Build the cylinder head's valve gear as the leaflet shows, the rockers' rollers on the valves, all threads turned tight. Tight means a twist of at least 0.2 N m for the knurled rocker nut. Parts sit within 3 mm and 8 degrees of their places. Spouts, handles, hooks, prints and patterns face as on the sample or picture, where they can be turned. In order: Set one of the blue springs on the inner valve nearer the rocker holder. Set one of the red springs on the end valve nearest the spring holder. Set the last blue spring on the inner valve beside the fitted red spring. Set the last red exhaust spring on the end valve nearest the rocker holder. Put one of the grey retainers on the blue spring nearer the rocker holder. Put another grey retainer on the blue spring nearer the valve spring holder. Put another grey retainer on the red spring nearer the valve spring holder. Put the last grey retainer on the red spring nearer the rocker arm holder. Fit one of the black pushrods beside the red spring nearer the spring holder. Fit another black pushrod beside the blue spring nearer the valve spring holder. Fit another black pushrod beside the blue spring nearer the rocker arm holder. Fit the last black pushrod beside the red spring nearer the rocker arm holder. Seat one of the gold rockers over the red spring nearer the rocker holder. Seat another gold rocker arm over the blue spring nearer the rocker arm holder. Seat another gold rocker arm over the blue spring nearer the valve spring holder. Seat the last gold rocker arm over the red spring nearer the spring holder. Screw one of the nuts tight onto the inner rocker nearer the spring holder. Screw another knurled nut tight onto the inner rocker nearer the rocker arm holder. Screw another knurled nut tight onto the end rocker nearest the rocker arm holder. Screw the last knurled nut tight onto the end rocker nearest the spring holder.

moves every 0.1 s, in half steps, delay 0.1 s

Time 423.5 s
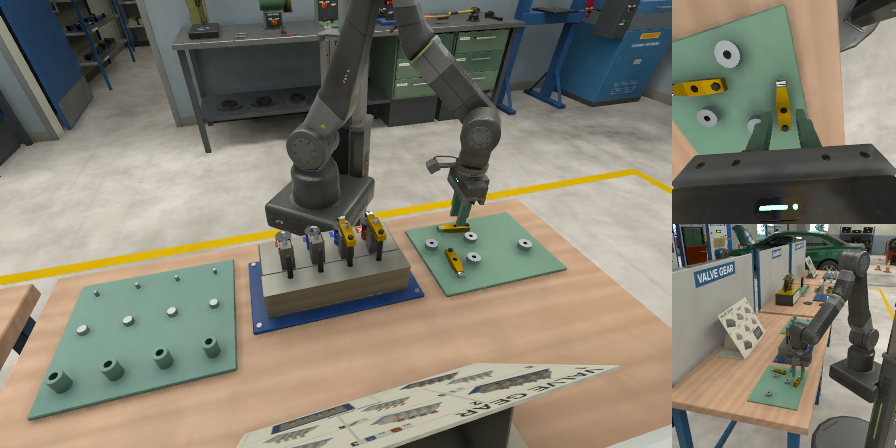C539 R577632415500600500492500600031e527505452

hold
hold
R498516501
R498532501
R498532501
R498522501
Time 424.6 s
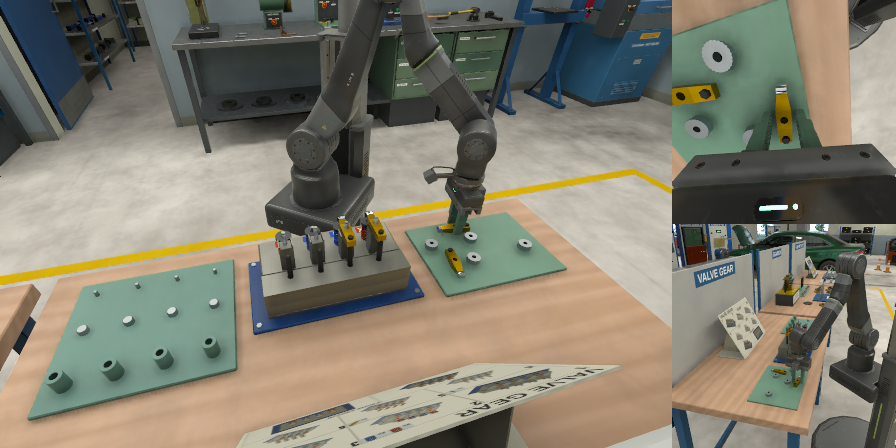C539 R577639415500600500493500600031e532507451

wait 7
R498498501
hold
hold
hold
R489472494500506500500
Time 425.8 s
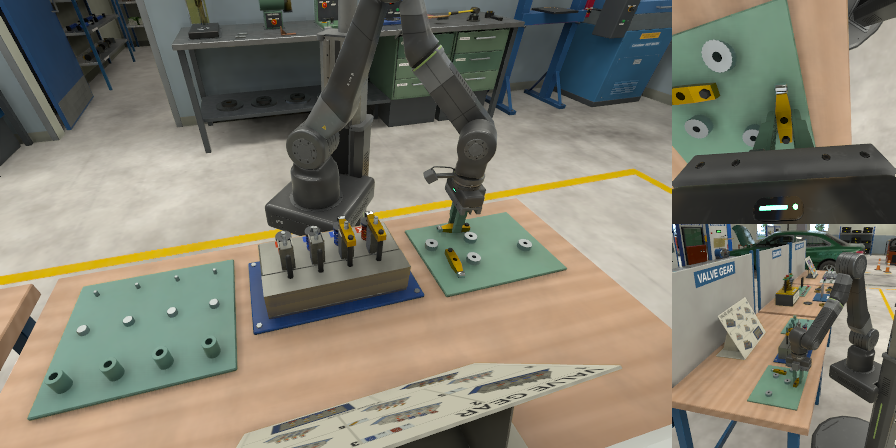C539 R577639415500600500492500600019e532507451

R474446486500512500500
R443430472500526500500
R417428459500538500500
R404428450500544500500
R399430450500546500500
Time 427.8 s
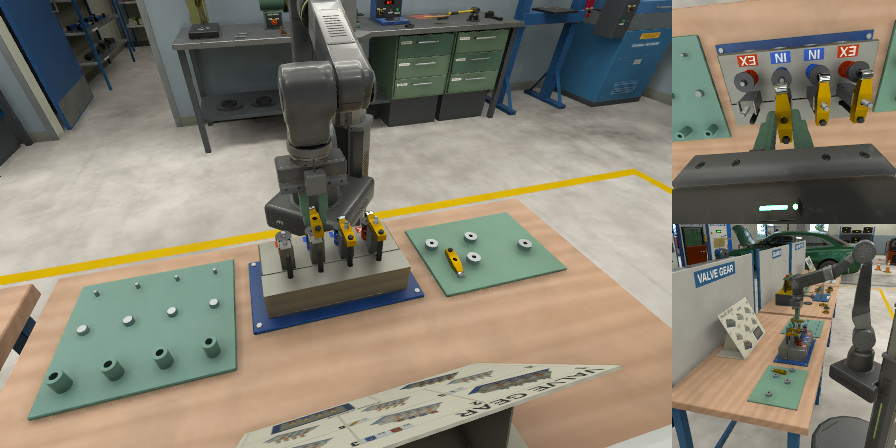C539 R492597372501600500597499524019e489496454

hold
hold
hold
R501498502
R502498504
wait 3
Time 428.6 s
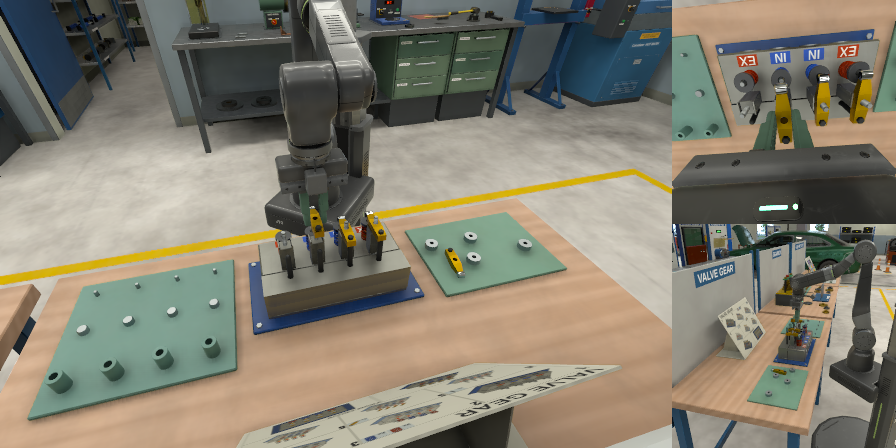C539 R492598373500600500597500524019e489496455

R498502501
R498504501
R498506501
R500508500
R500510500
R498512501
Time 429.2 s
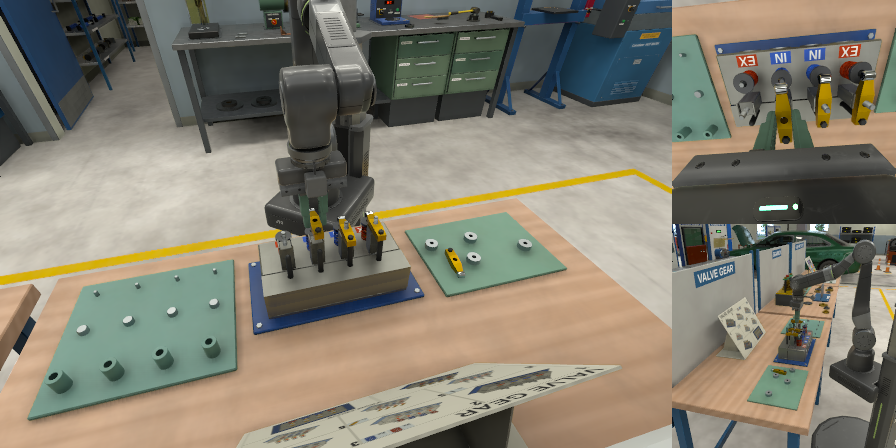C539 R492599372500600500597500524019e490497454

R499510503
R499510503
R500510500
R500512500
R499510503
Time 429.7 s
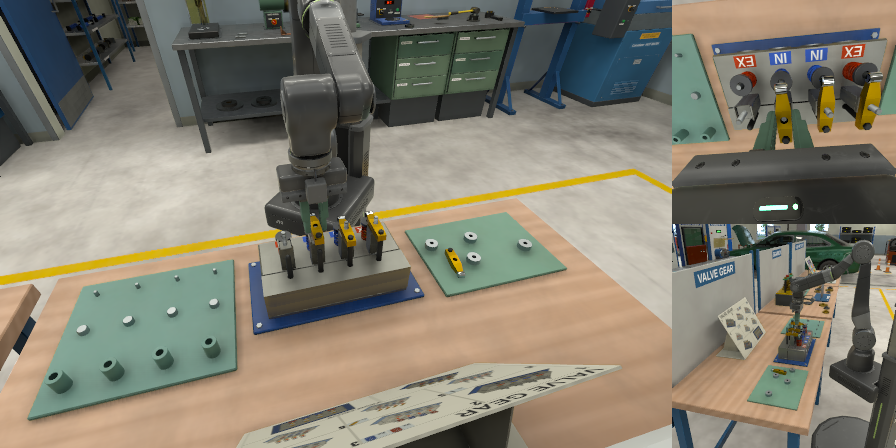C539 R492602372500600500597500524019e490497452

R499510503
R498510501
R500510500
R500510500
R499510503
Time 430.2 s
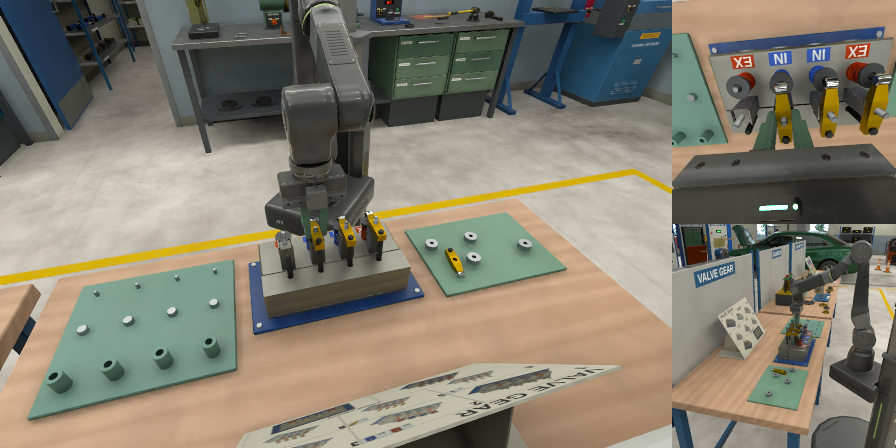C539 R492605372500600500597500524019e490497451

hold
hold
R498500501500500500510
R498500501500500500509
hold
hold
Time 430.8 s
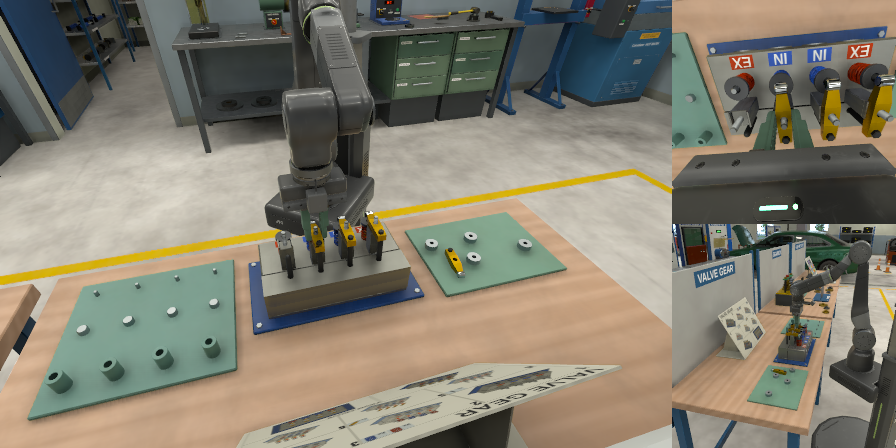C539 R492607373500600500597500524019e491497450

R501494502500498500500
R508470503500492500500
R517450503500482500500
R534454506500462500500
R551470509500442500500
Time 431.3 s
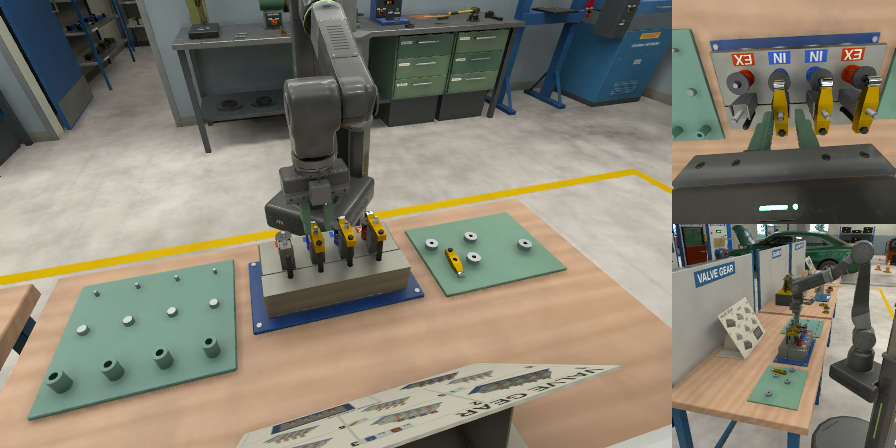C539 R494601373500600500595500531028e490497453

R562486511500430500500
R566494513500424500500
R569500514500422500500
R569500514500424500500
R568500512502424499500
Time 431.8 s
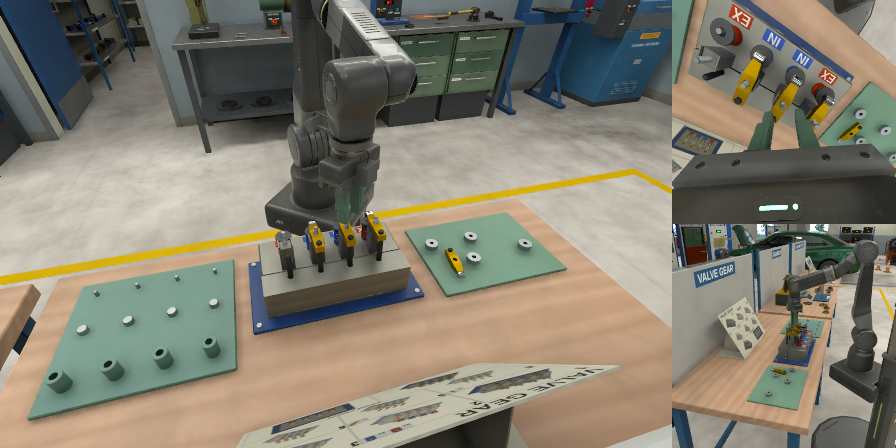C539 R510597376500600500558500581028e492496456

R566500513502422499500
R568506512499422498500
R568514512499422498500
R568530512502422499500
R568544512502422499500
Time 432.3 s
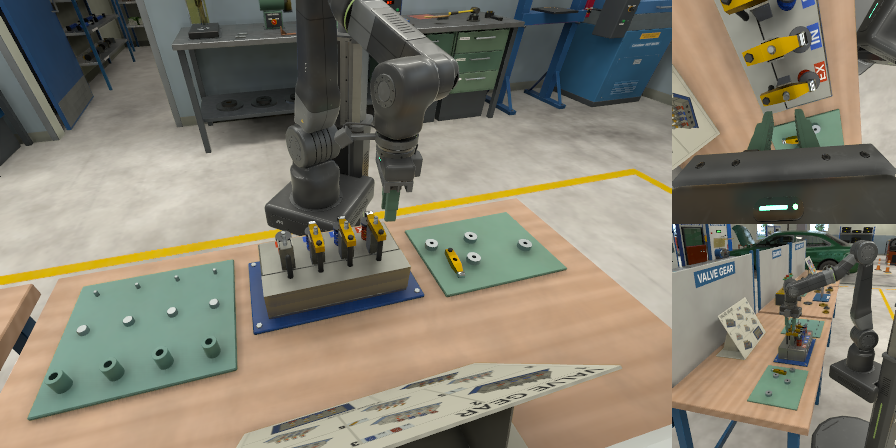C539 R529599379500600500490500599028e496497454

R568552512499424498500
R566554513499424498500
R566554513499422498500
R566554513500422500500
R566554513500422500500
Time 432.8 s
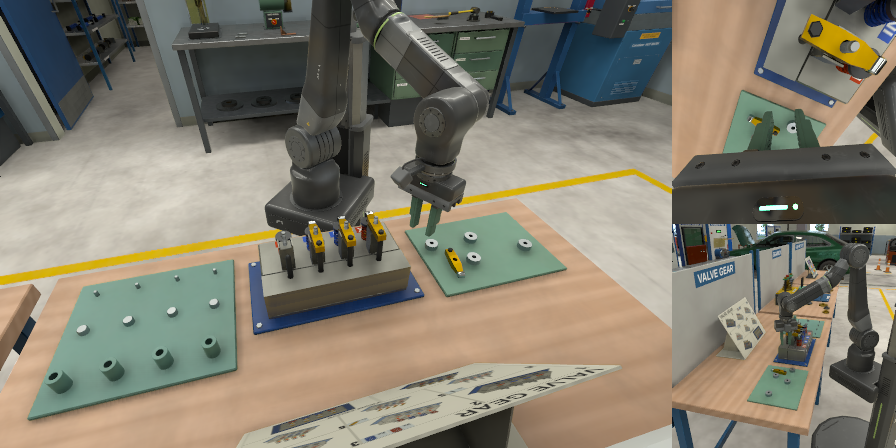C539 R547612382500600500426500568028e508500446

R565554511501424497500
R563552512501426497500
R558550510499432498500
R544546508499448498500
R528538507500466500500
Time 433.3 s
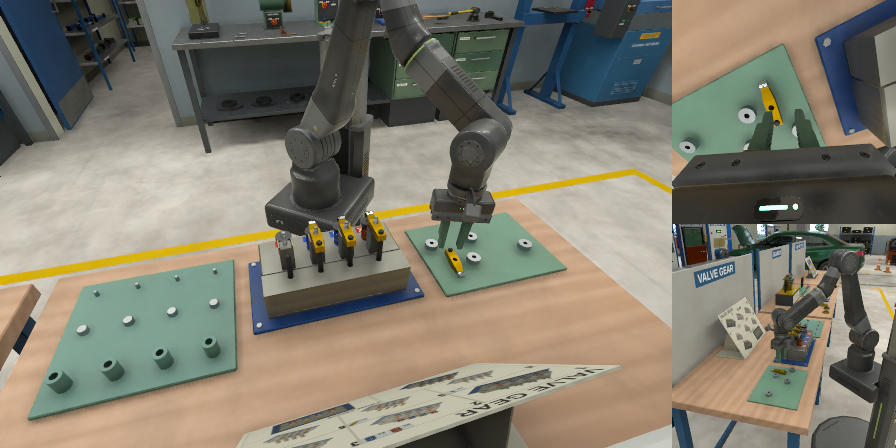C539 R565627385499600500400499505028e523506439

R512522503500484500500
R503506501
hold
hold
hold
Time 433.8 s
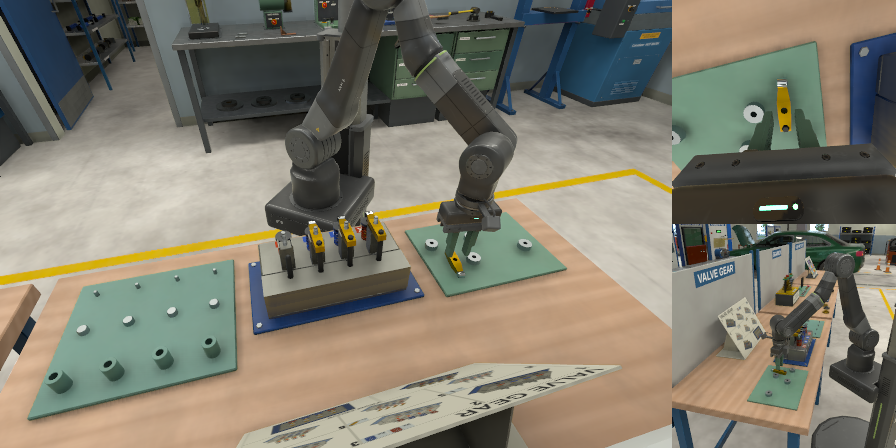C539 R569632386499600500401499489028e528509437

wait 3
R496514500
R496530500500502500500
R498532501
R500522500
R498510501
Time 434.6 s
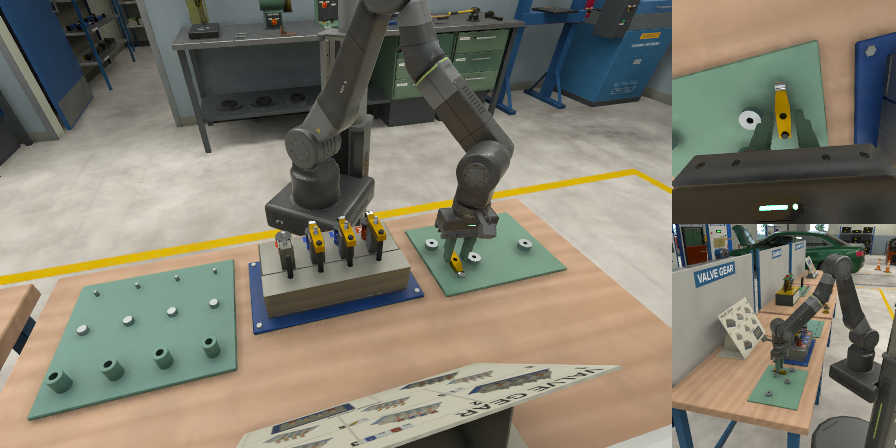C539 R569637386499600500400499490028e530511435

hold
hold
R498500501500502500488
hold
hold
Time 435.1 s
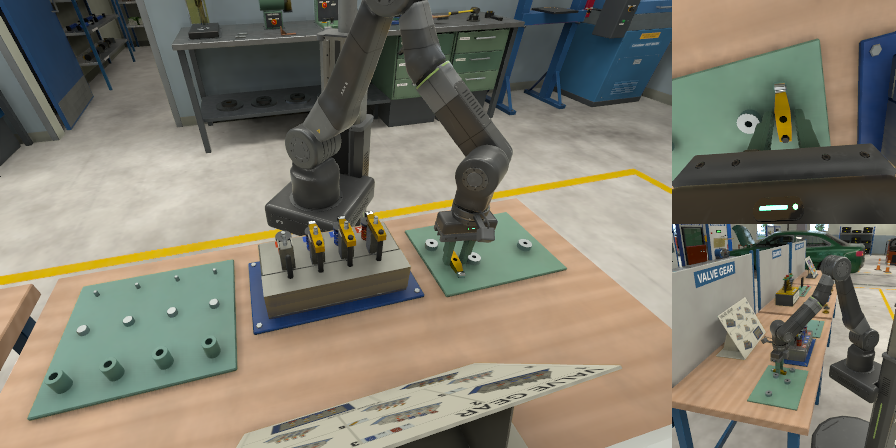C539 R568639386499600500400499491028e531511435

hold
hold
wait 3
R490470498499508498500
R478438495499520498500
R452414492500542500500
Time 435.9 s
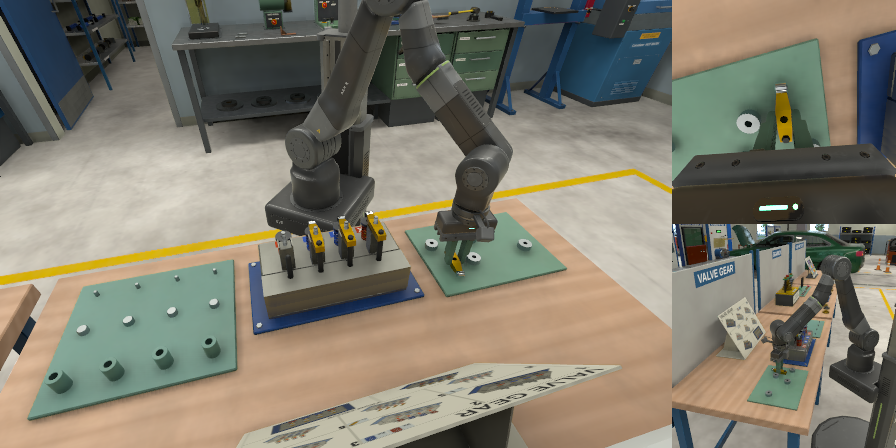C539 R568637385500600500400500494019e529510435

R431406488500562500500
R419402487500574500500
R418404485500576500500
R420404485501576502500
R418408485501576502500
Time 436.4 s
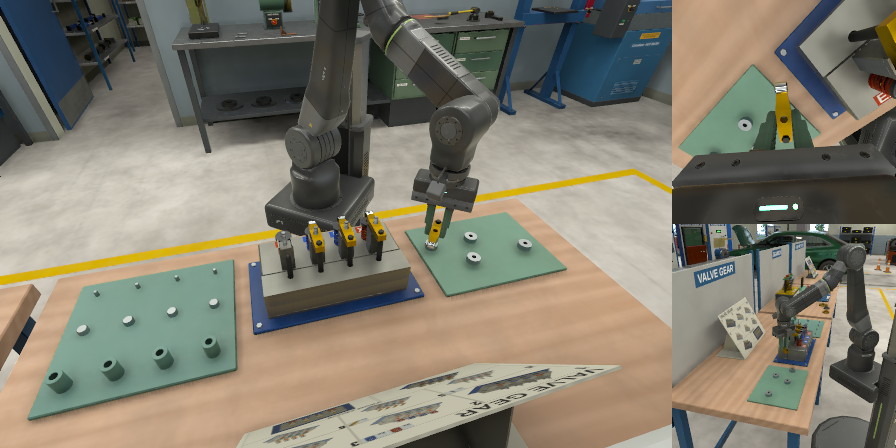C539 R553615383500600500409500541019e509500446

R418426485500576500500
R418450485500576500500
R418474485501576502500
R418490485501576502500
R418498485500576500500
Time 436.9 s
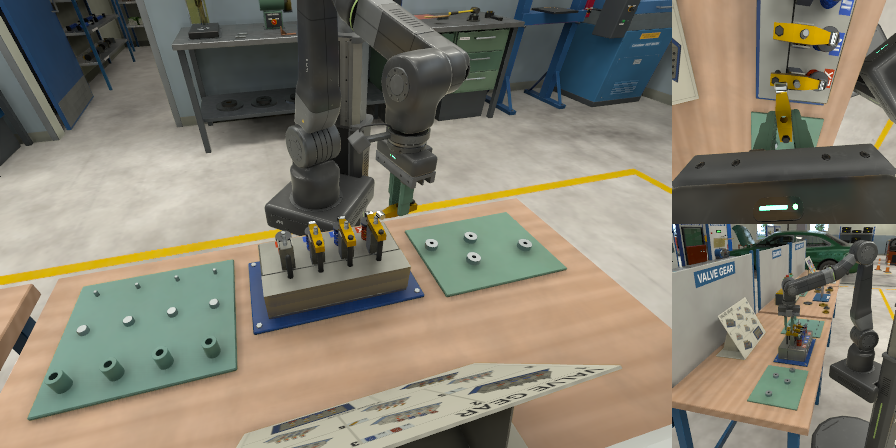C539 R529596378500600500464500593019e496497455

R418500485500576500500
R419498487501574502500
R421498486501574502500
R420500485500576500500
R418500485498576501500
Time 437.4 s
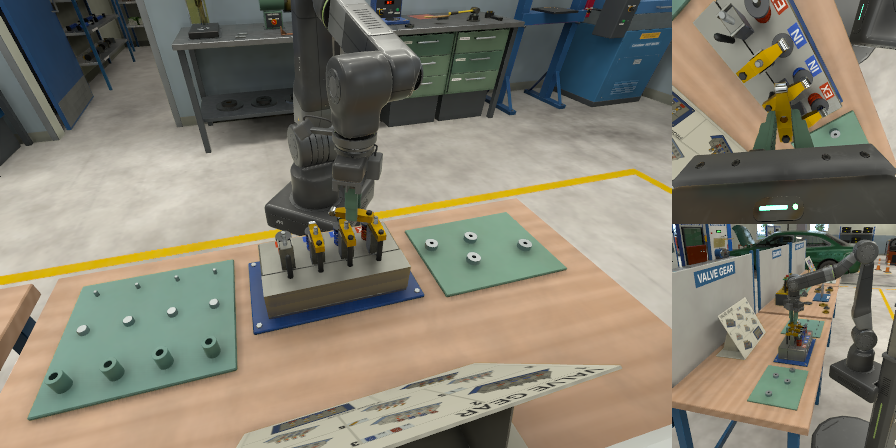C539 R508595374500600501533499595019e492496456

R418498485499576503500
R421498486501574502500
R423500487500572500500
R428502487500566500500
R445508491500552500500
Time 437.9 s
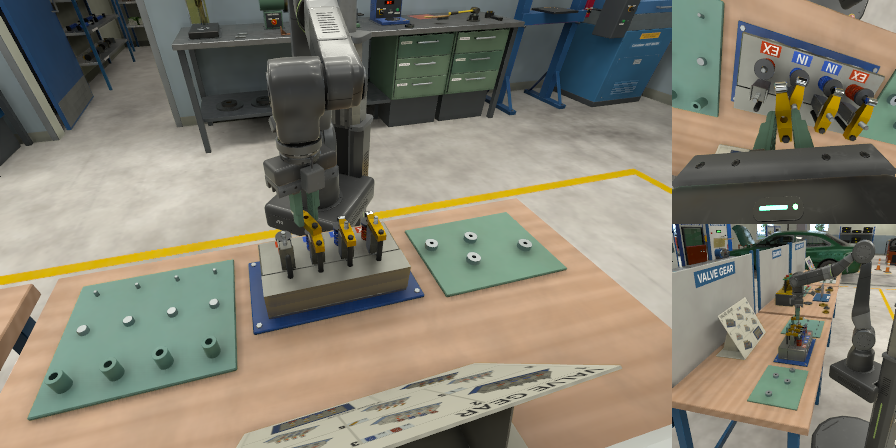C539 R486596370501600500586499551019e489497453

R462512494501536502500
R479508499499518503500
hold
hold
R501498502500500500500
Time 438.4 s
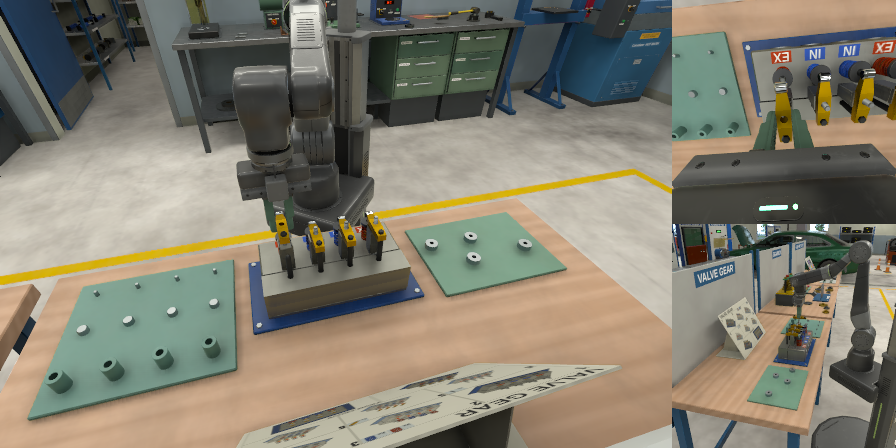C539 R477598369500600500597500524019e488497451

hold
R500502500
R502506499
R501508502
R501510502
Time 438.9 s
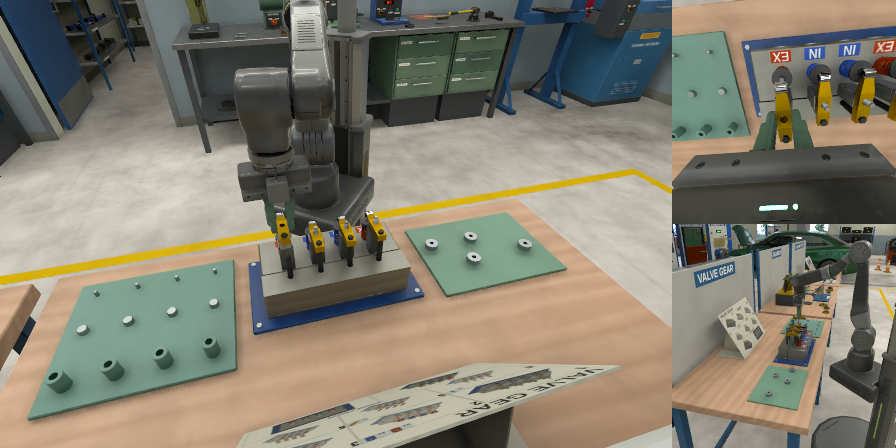C539 R478598368500600500597500524019e488497450

R499510503
R499510503
R499510503
R500512500
R500510500
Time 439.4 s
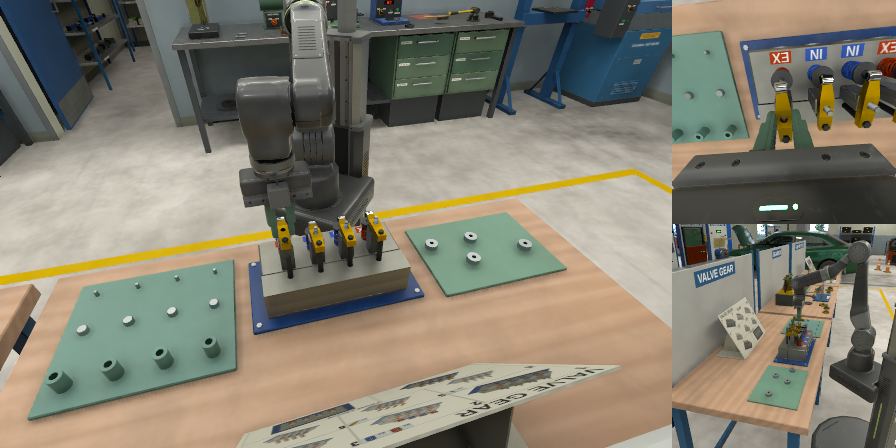C539 R478601369500600500597500524019e488497449

R500510500
R499510503
R499510503
R499510503
R501510502
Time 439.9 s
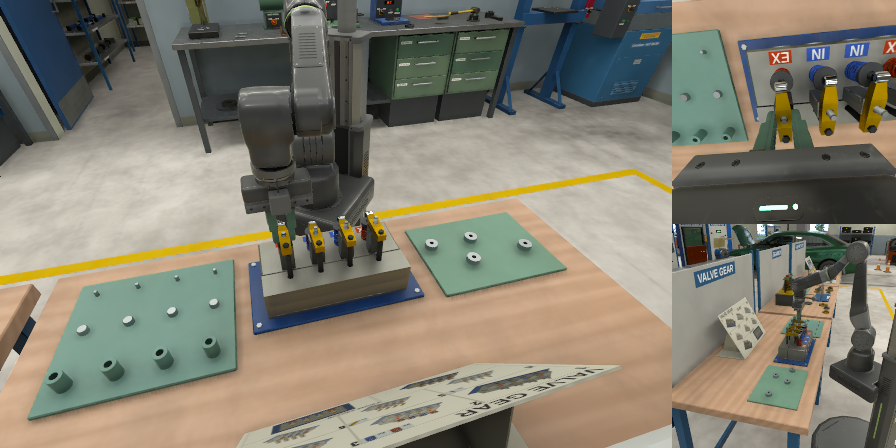C539 R478604369500600500597500524019e488498447

R500510500
R500508500
hold
hold
R499500503500500500509
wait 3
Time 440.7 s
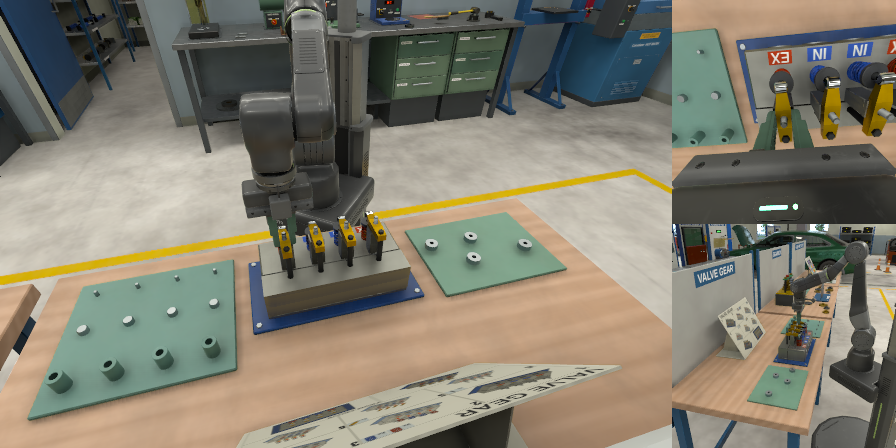C539 R478607369500600500597500524019e488498446

hold
hold
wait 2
R501494502
R504472503500498500500
R513452505500494500513
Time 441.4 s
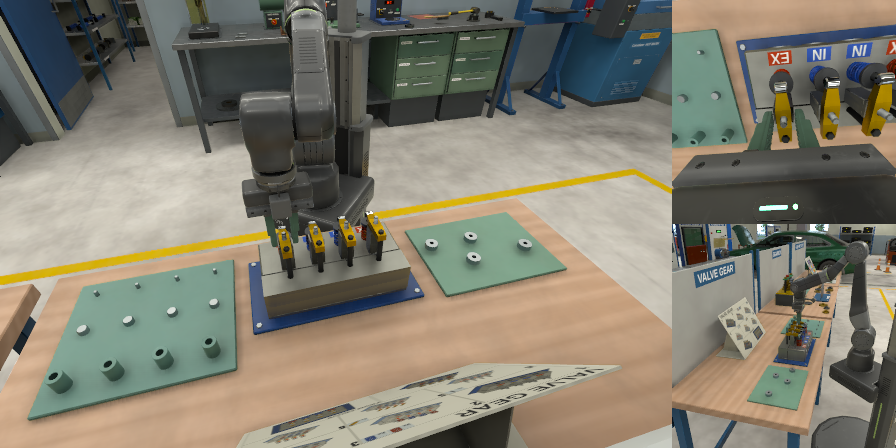C539 R478606369500600500597500524028e488498446

R534454515500484500500
R558468524500474500500
R586484533500462500500
R605494541500454500500
R614498546499450498500
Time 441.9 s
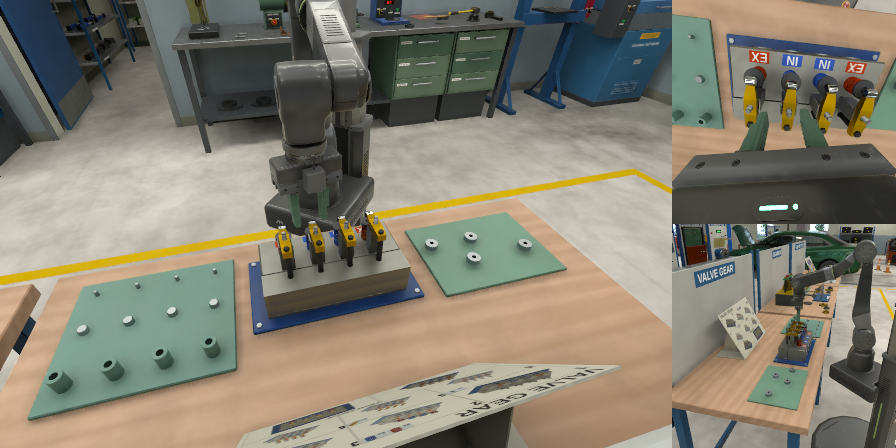C539 R493597374500600500589500546041e489496455

R614500546501448497500
R613500544502448499500
R613502542502450499500
R605510541499454498500
R597524538499456498500
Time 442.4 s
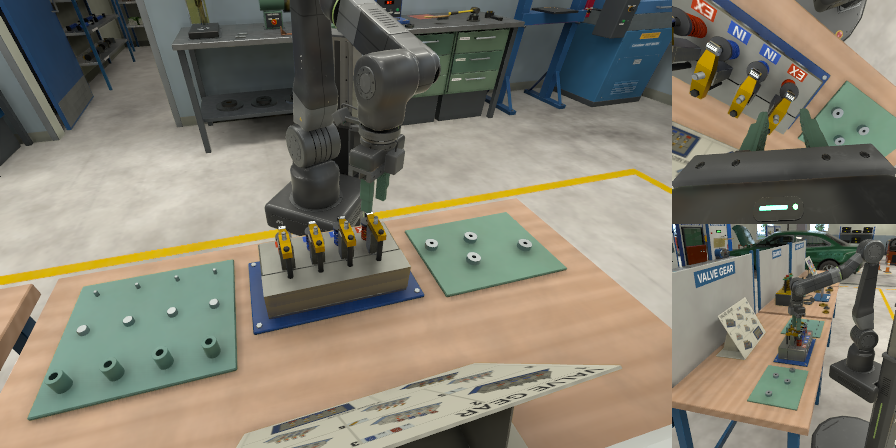C539 R520597385499600500562500579041e491496461

R587552534501460497500
R581576531502464499500
R577588528502466499500
R575590529501466497500
R570588527499468498500
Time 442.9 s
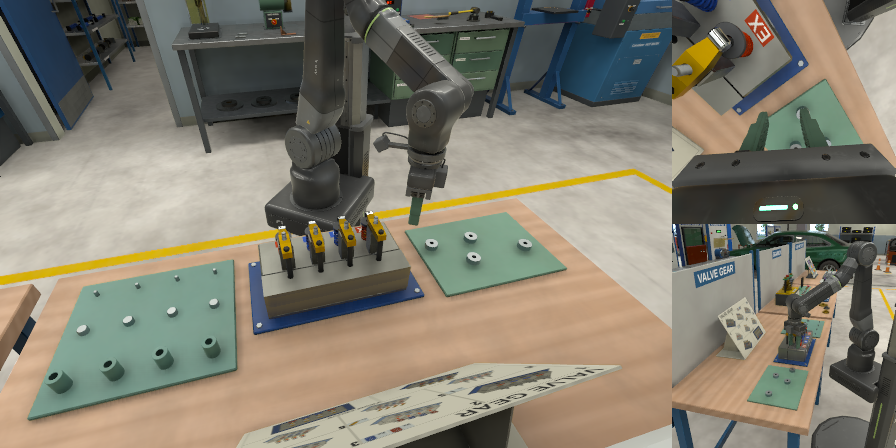C539 R546614394499600500527500596041e502498454

R562580524499472498500
R543564517501480497500
R523546511501490497500
R507522506499496498500
R501506502
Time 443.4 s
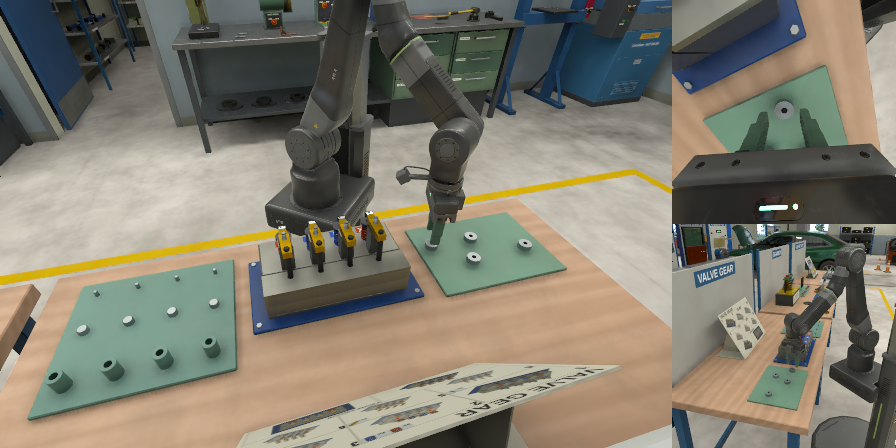C539 R558631399500600500508500600041e518503446

R500500500500500500500
hold
R497502499
R497518499
R498532501
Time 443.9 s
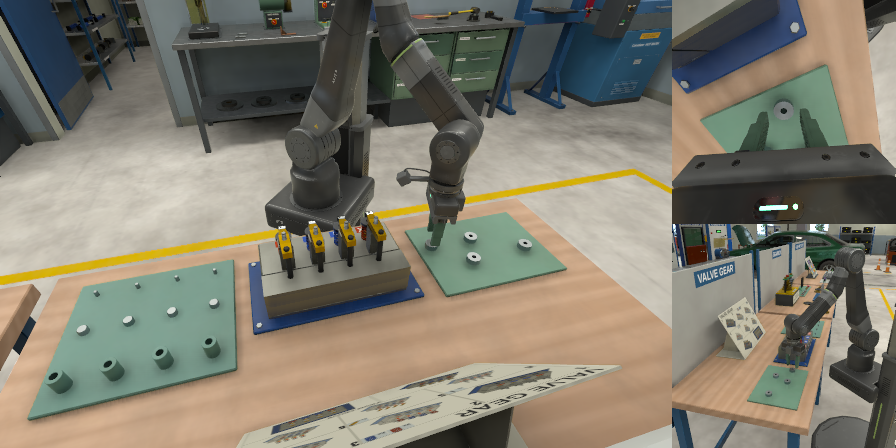C539 R558632399500600500508500600041e520503446

R500532500
R498524501
hold
hold
R498500501500500500485
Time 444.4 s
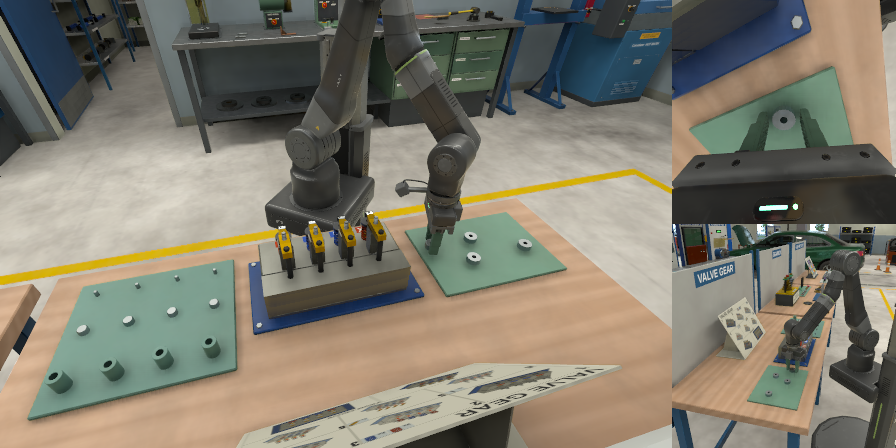C539 R559639399500600500508500600041e524506442

hold
hold
R497498499
hold
hold
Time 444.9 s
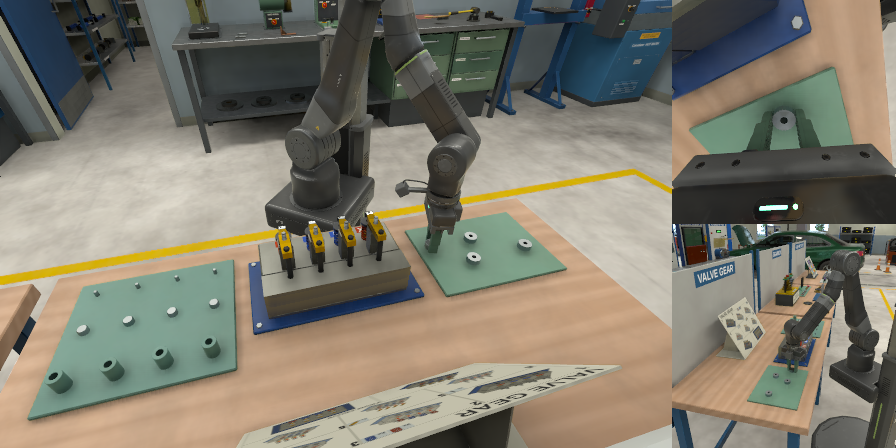C539 R558639399500600500508500600029e524506442

R498494501
R490470498500494500500
R479442492500486500500
R454418482500472500500
R433404474500460500500
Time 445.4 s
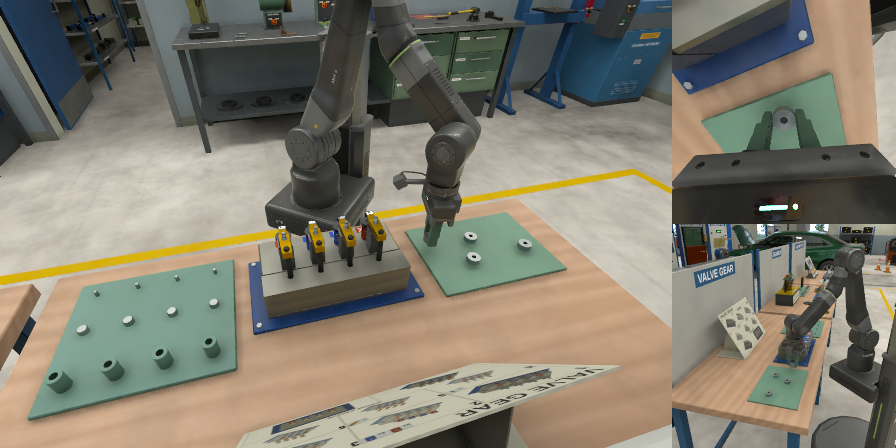C539 R555631398500600500501500600029e519503445

R422400470500452500500
R419402469500450500500
R420402467500450500500
R418406468501448502500
R413426466499446503500
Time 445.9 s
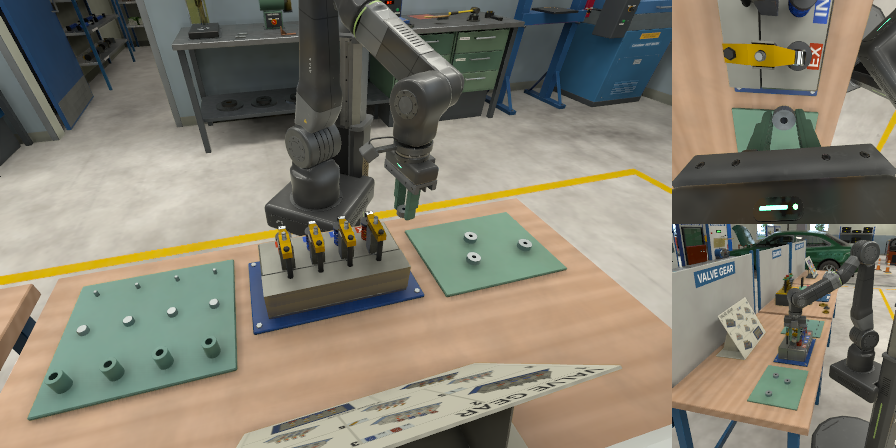C539 R535604390501600500457500590029e498497456

R407450462498442501500
R394474457500434500500
R384492455501426502500
R384502455499426503500
R394504457498432501500
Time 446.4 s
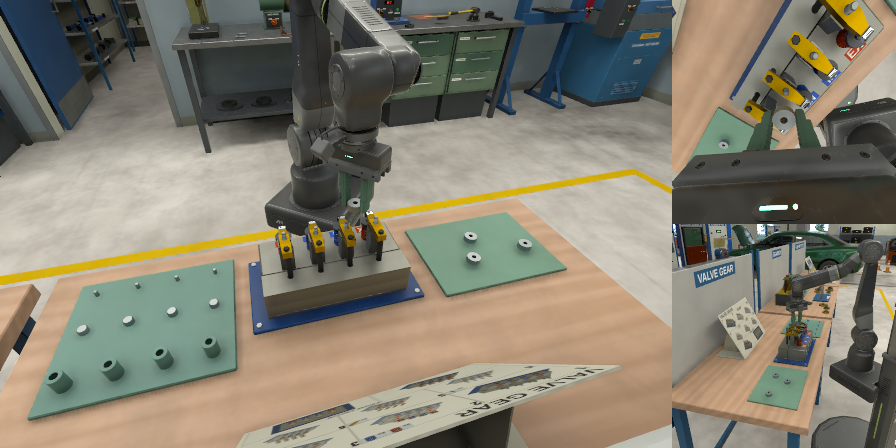C539 R508595379500600501414500551029e490496460

R418508466498448501500
R442514476499464503500
R471510489501482502500
R489504496
hold
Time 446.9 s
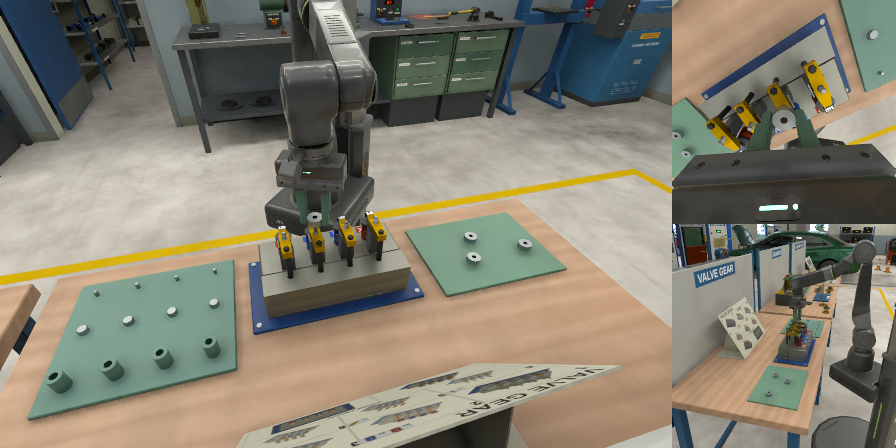C539 R492597372500600501402500518029e490496455

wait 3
R501500502
hold
hold
R501498502
hold
hold
R498500501500496500500
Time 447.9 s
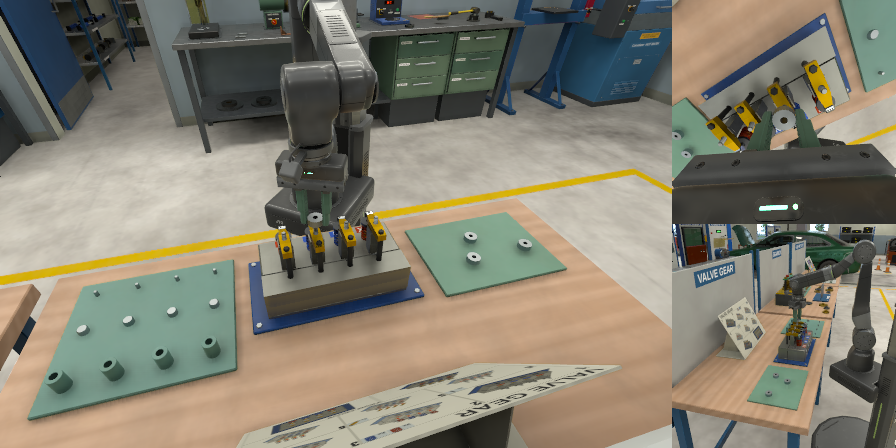C539 R492598372500600501402500518029e490496454

R498504501500490500500
R499506503500484500500
R499506503500480500500
R499508503500476500500
R498510501500474500500
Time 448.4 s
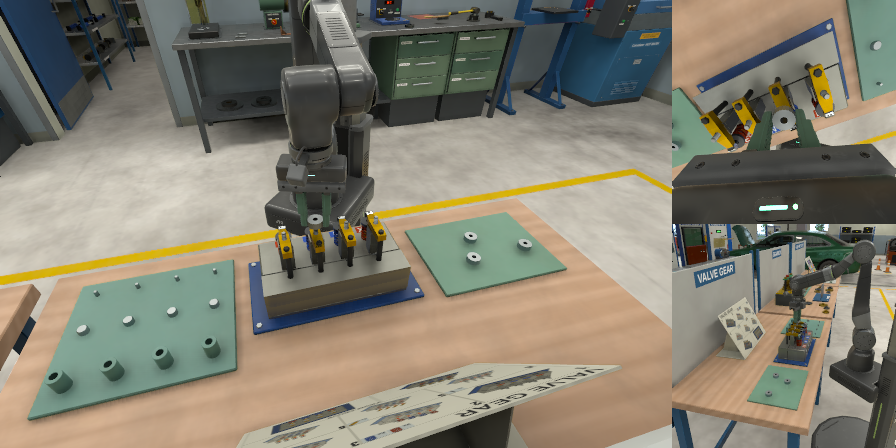C539 R492599373500600501400500505029e490497454

R498510501500480500500
R500510500
R500508500
R499506503
hold
R500500500
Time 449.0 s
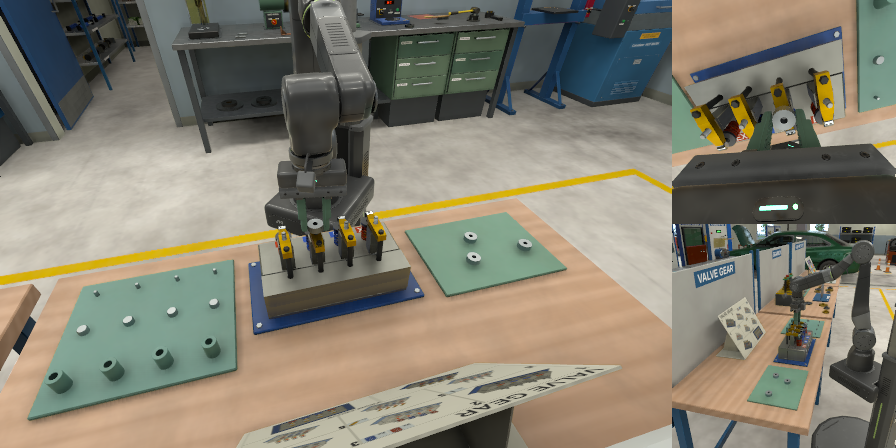C539 R492601372500600500400500494029e490497452

hold
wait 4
R501500502499548498500
R501500502499598498500
R501500502500620500500
R501500502500620500500
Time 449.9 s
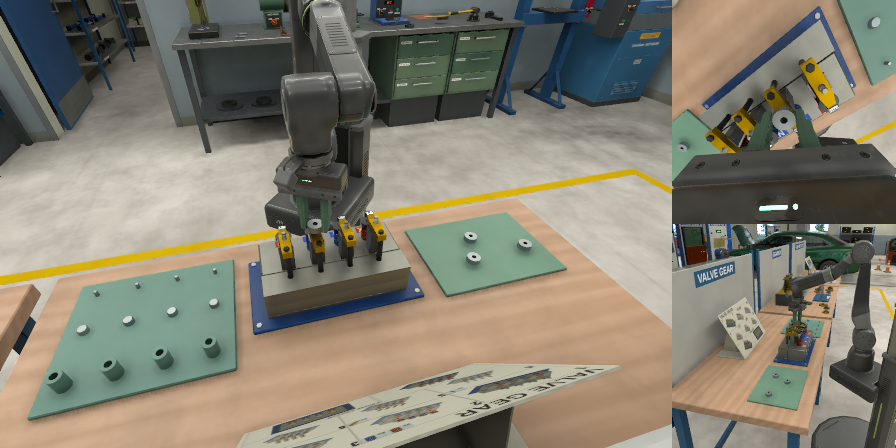C539 R492601372500600500408500539029e490497453

R501500502500620500500
R501500502500622500500
R501500502500622500500
R501500502500620500500
R501500502500620500500
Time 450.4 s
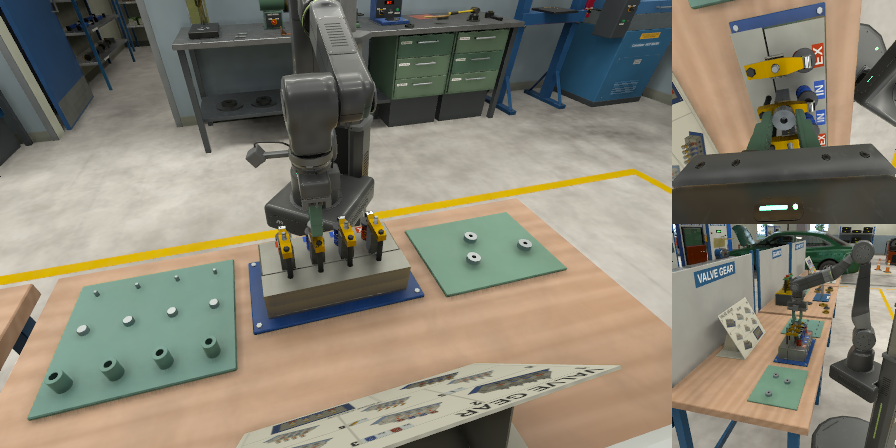C539 R492601372500600500495500600029e490497453

R501500502500622500500
R501500502500622500500
R501500502500622500500
R501500502500620500500
R501500502500620500500
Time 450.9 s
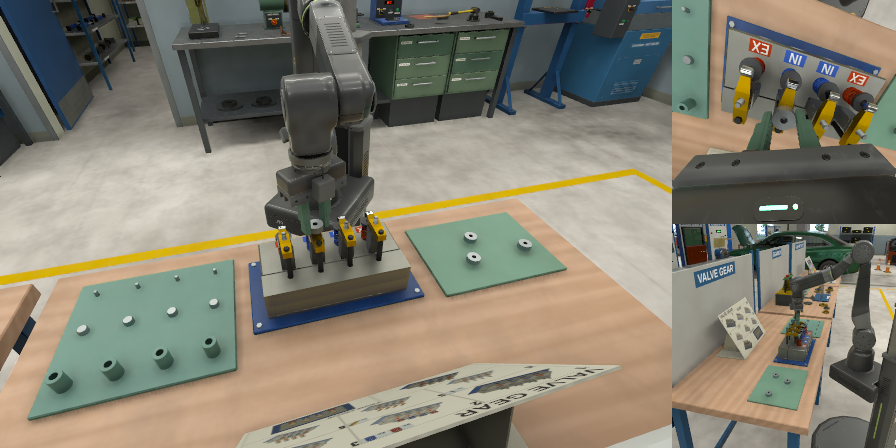C539 R492601372500600500588500548029e490497453

R501500502500622500500
R501500502500622500500
R501500502500620500500
R501500502500620500500
R501500502500622500500
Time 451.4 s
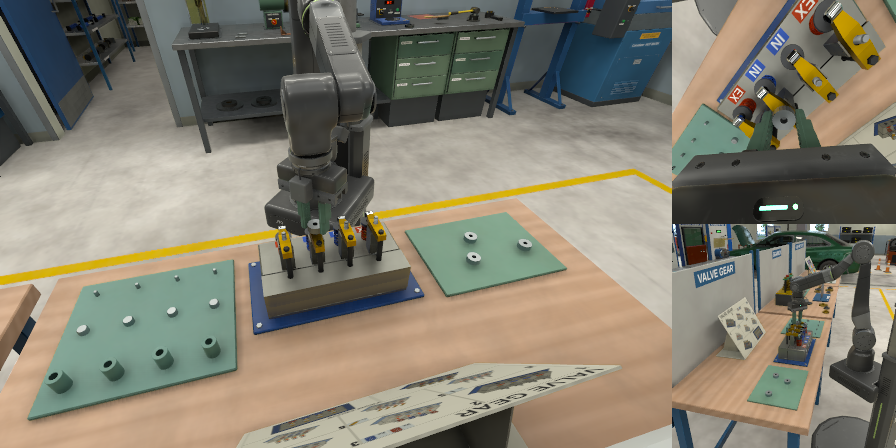C539 R492601372500600500582500443029e490497453

R501500502500622500500
R501500502500620500500
R501500502500620500500
R501500502500622500500
R501500502500622500500
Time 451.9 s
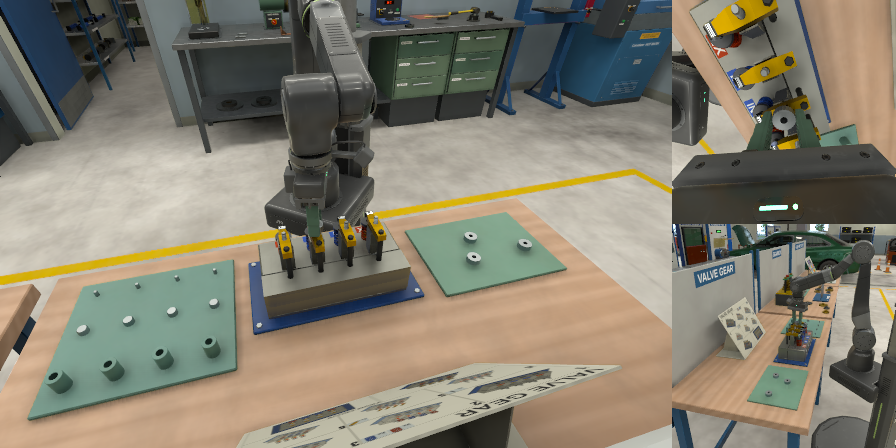C539 R492601372500600500484500401029e490497453

R501500502500620500500
R501500502500614500510
R501500502500586500508
R501500502500552500500
R501500502500524500500
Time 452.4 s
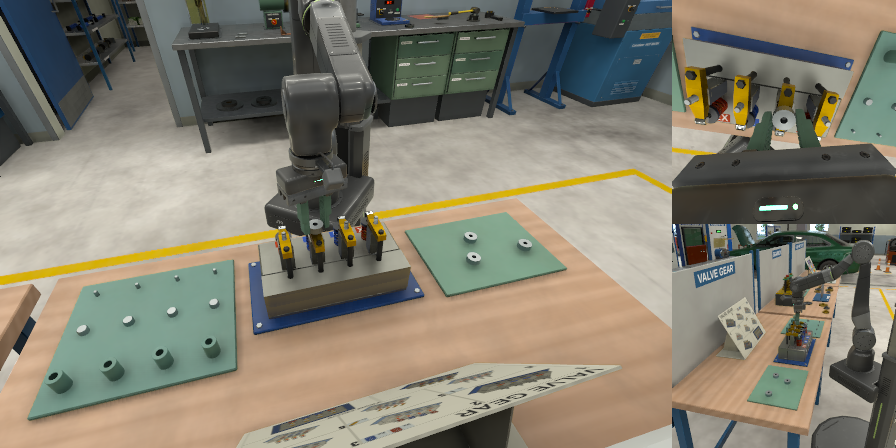C539 R492602372500600500411500455030e490497453

hold
hold
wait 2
R498498501500450500500
R498498501500400500500
R498498501500380500500
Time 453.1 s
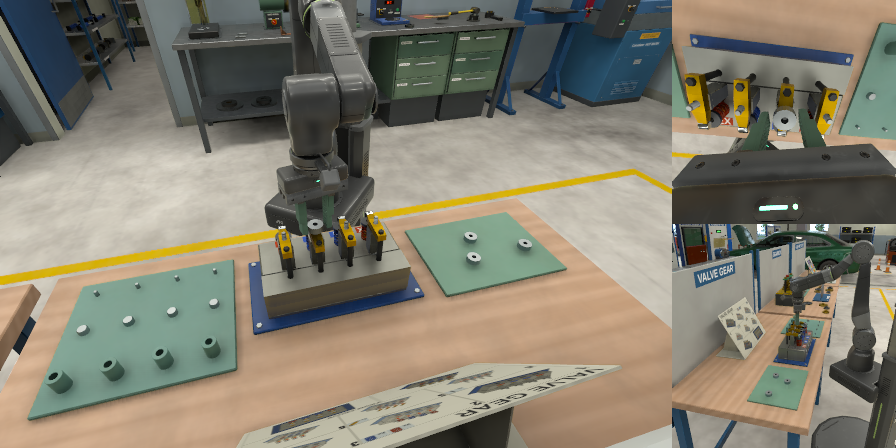C539 R492602372499600500414500448037e490497453

R500500500500380500500
R500500500500380500500
R498500501502380499500
R498498501502378499500
R500498500500378500500
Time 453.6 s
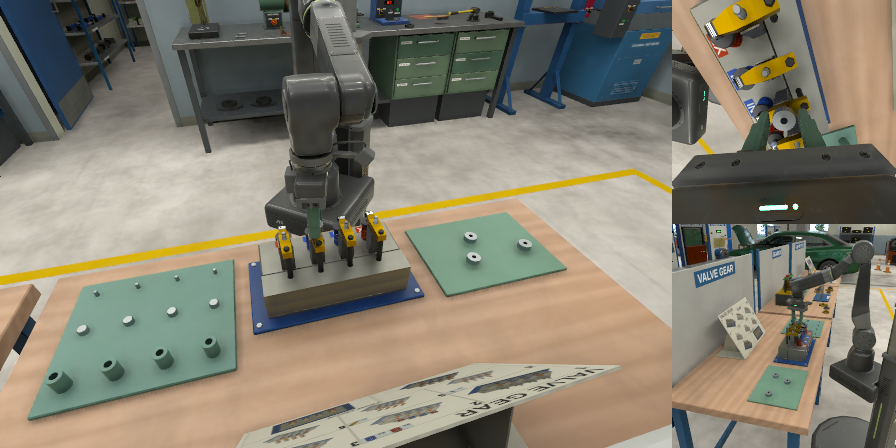C539 R492601372500600500508500400037e490497452

R501498502499380498500
R499500503500380500500
R498500501500378500500
R500500500500378500500
R498500501500380500500
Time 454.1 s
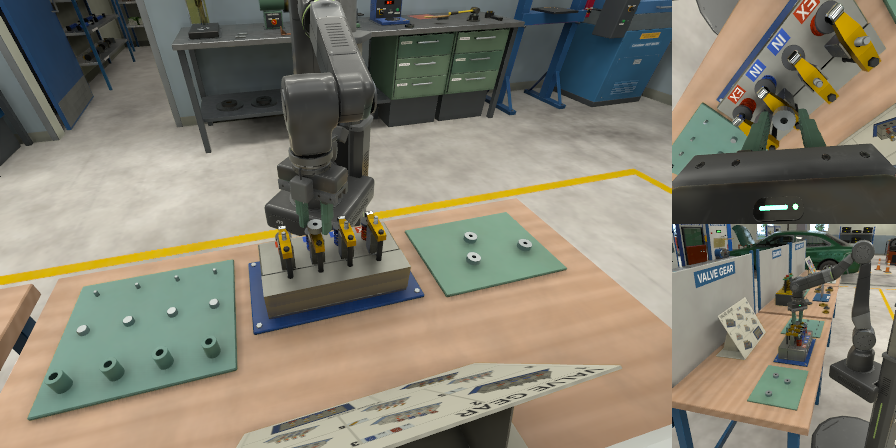C539 R492601372500600500593500464037e490497453

R499500503500380500500
R499498503500378500500
R501498502500378500500
R500500500500380500500
R498500501500380500500
